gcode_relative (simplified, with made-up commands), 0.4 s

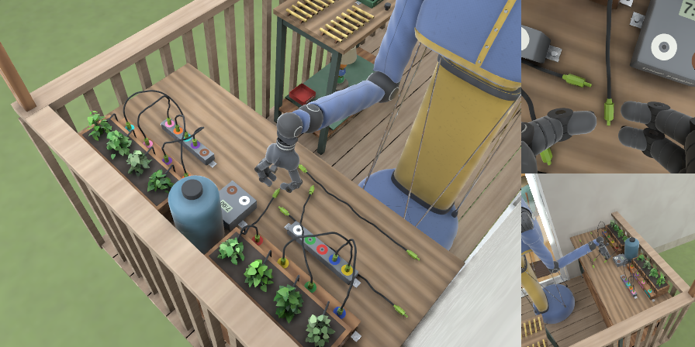R 716 -240 896, 19 2 -98, 25 -97 3, 24, tips 0 -24 159, 15 23 160, -15 23 160. Base. Camera 1377 342 2195, -41 -41 -81, -70 71 0

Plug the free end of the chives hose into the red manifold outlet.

G91 G1 X1.5 Y-3.1 Z-18.8 A0.2 B2.3 C0.3 S24.1
